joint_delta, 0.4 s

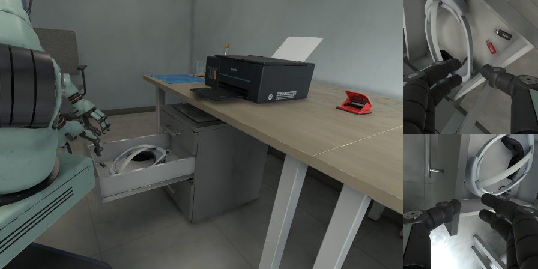R joints -54 74 -17 109 -84 34 147, 519 28 197, 43 -31 -85, 66 -53 53, 32, tips 0 -28 176, 15 27 178, -15 26 178. L joints 3 68 -11 72 26 45 -145, 746 135 207, 17 -52 -84, 14 85 -50, 32, tips 0 28 177, 15 -26 178, -15 -27 178. Torso joints 294. Camera -209 -575 673, 91 18 -38, 22 -97 7

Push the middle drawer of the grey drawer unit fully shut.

R445549510489486544390499t500500500i500500500m500500500 L507479496506485520496501t500500500i500500500m500499500
